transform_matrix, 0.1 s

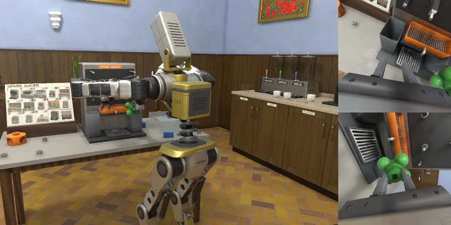R 511 -34 232, 85 -18 -49, 48 -8 87, 37. L 561 148 236, 64 0 -77, 0 -100 0, 40. Base. Camera -953 861 565, 76 -62 -21, -63 -78 2
right matrix: 0.196 0.483 0.853 0.511 0.980 -0.083 -0.178 -0.034 -0.015 0.872 -0.490 0.232; gripper: 0.037
left matrix: 0.769 0.000 0.639 0.561 0.000 -1.000 0.000 0.148 0.639 0.000 -0.769 0.236; gripper: 0.040
base: 0.000 0.000 0.000

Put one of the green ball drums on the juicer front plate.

right matrix: 0.208 0.243 0.948 0.522 0.978 -0.046 -0.203 -0.017 -0.006 0.969 -0.247 0.259; gripper: 0.027
